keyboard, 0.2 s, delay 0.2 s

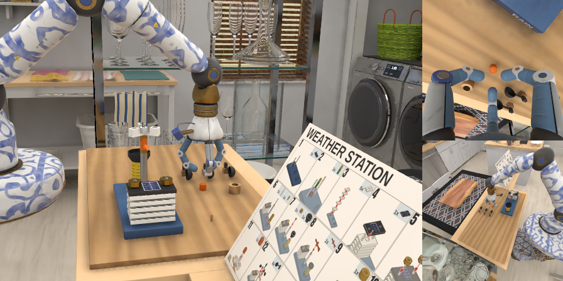R -7 397 1127, 0 100 -1, -24 0 97, 32, tips 0 -24 132, 21 12 132, -21 12 133. Base. Camera 1336, 1 27 96, 100 -3 0

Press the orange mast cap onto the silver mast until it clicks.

> f2
